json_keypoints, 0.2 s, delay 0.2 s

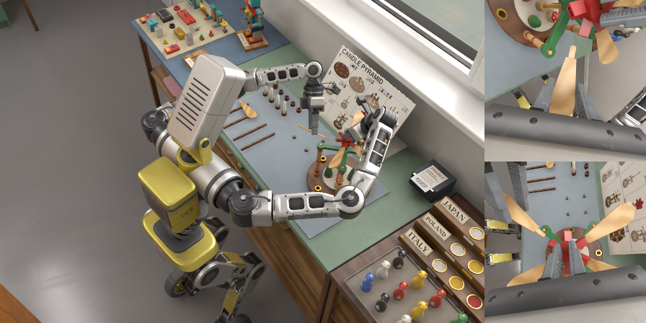R 535 -209 285, 2 58 -82, 100 -4 0, 13. L 462 -114 287, -39 -42 -82, -46 -68 57, 36. Base. Camera -423 -808 1508, 39 49 -78, 75 -66 -4
{"right": {"points": [532.6, -278.0, 383.3, 518.8, -208.2, 285.3, 552.1, -209.6, 285.3]}, "left": {"points": [508.5, -63.4, 385.4, 449.3, -133.2, 302.9, 475.3, -95.1, 271.0]}, "base": [0.0, 0.0, 0.000]}

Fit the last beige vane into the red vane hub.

{"right": {"points": [533.2, -277.7, 380.9, 519.1, -208.2, 282.7, 552.6, -209.5, 282.6]}, "left": {"points": [513.9, -75.1, 383.7, 455.3, -141.4, 299.4, 477.3, -111.3, 272.9]}}
